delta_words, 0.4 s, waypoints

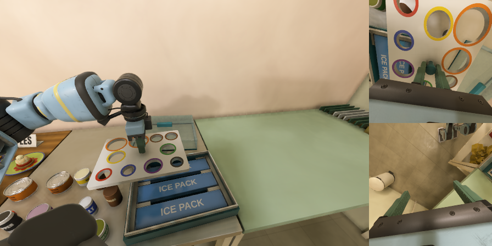R 422 114 -92, 0 100 0, -87 0 49, 110. L -150 317 348, -1 100 0, -22 -1 98, 23. Base. Head 30 32. Camera 451, 0 53 85, 100 0 0

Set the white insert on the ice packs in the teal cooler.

R right 0 L right 116 down 18 near 72 tipaway 0 close 6 B500500500
